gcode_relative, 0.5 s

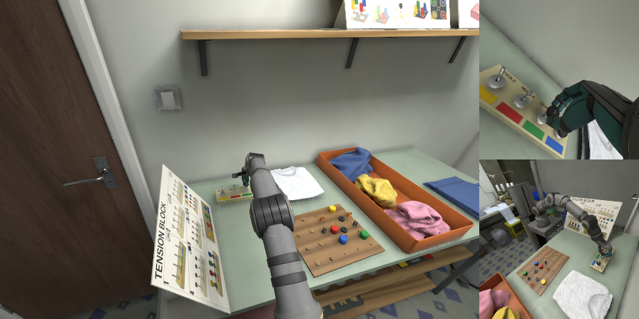R 699 -82 879, 0 0 -100, 99 -12 0, 18, tips 13 23 104, 20 54 105, 5 54 105. Base. Camera 26 135 1482, 80 -22 -56, -27 -96 0

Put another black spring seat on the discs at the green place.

G91 G1 X0.9 Y-1.0 Z-2.6 A0.0 B0.0 C0.0 S3.7
